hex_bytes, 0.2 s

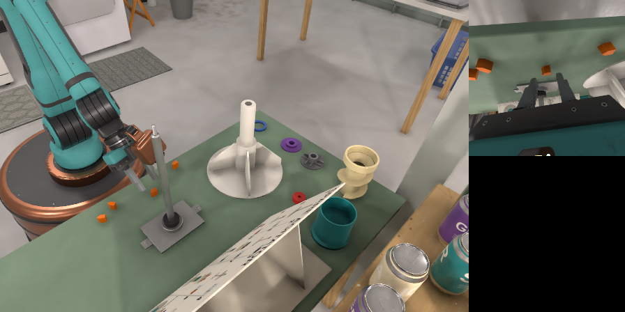R -223 678 599, 47 82 -33, 58 0 81, 37. Base. Camera 724, 1 69 72, 100 -2 0

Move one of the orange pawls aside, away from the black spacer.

8047FF87A800800800A8E800800800
